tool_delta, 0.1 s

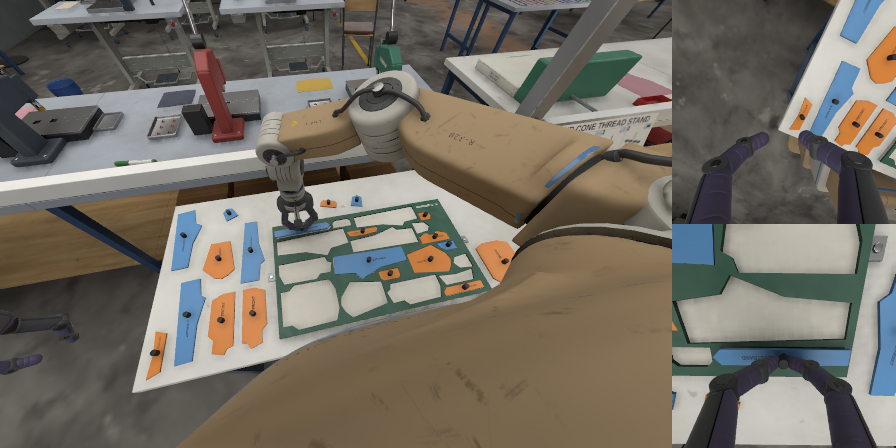R -103 561 367, 0 100 -1, -98 0 -18, 8, tips 0 -13 145, 0 11 146. L -466 418 35, 0 100 0, 78 0 63, 33, tips 0 25 146, 0 -25 147. Base. Head -28 56. Camera 601, 0 83 56, 100 0 0

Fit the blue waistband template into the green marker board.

R500499502500499500492t500505498i500493498 L500500500500500500500t500500500i500500500 B500500500
